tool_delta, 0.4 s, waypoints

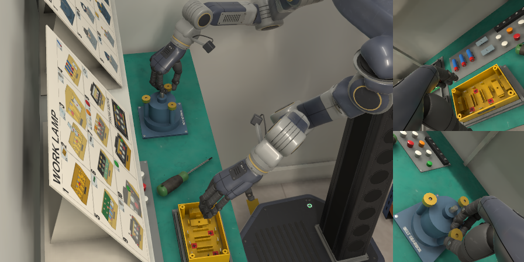R -49 1268 1461, 1 100 0, -83 1 -56, 12, tips 24 30 124, 24 58 124, 4 56 122, -9 40 60, -21 40 55. L 109 1207 985, 0 100 0, 96 0 27, 96, tips 15 12 123, 21 -106 124, 4 -106 125, -13 -107 122, -28 -104 102. Base. Camera 2146, 2 70 71, 100 -3 0

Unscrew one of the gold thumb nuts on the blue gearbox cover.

R494500500499499398489t487508497i499499500m503504501r499501496l500500497 L500500500500500500500 B500500500
